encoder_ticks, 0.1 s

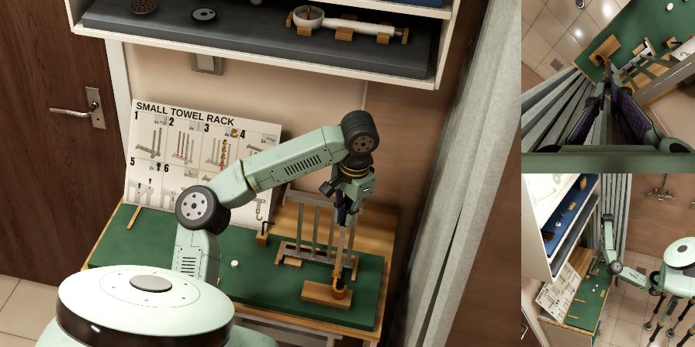R joints -15 116 68 76 67 115 151, 670 -244 280, 0 0 -100, 67 74 0, 9. Torso joints 608. Base. Camera -354 -265 1375, 71 15 -69, 22 -97 1
1880,3373,2825,2913,2807,3361,3761,9,608,0,0,2048

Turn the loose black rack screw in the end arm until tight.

1883,3371,2823,2911,2811,3364,3788,0,608,0,0,2048
